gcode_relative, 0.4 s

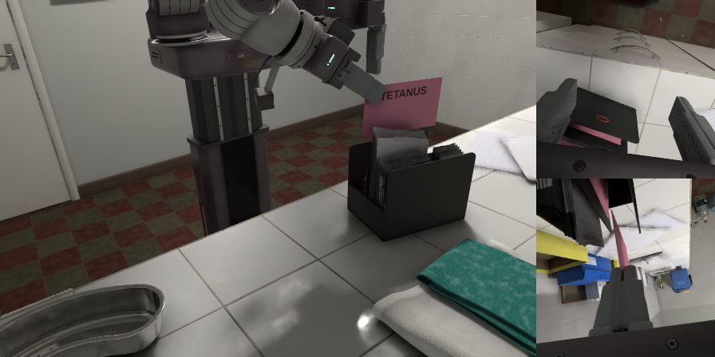R 536 -103 1177, 22 79 -58, -96 28 3, 1. L 413 -24 1173, 0 0 -100, 0 100 0, 94. Camera 933 -531 1332, -76 47 -45, 55 83 -6

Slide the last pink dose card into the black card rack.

T1 G91 G1 X1.1 Y-2.0 Z-6.3 A0.5 B0.0 C0.0 S2.6
T2 G91 G1 X0.3 Y-0.1 Z-0.1
